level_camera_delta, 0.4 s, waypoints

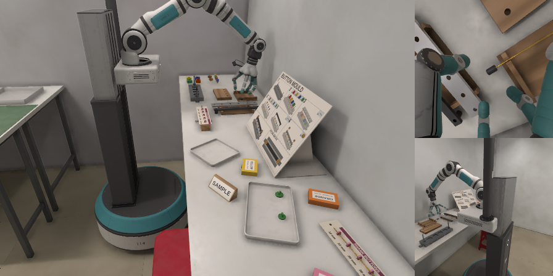R 206 479 1467, -26 97 -3, 96 26 11, 71, tips 0 -43 146, 113 -37 129, 26 35 147, -26 35 147, -113 -37 129. Base. Camera 1366, 0 48 88, 100 0 0

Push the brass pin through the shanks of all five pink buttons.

R505503506500500500501t500500500i500500500m500500500r500500500l500499500 B500500500
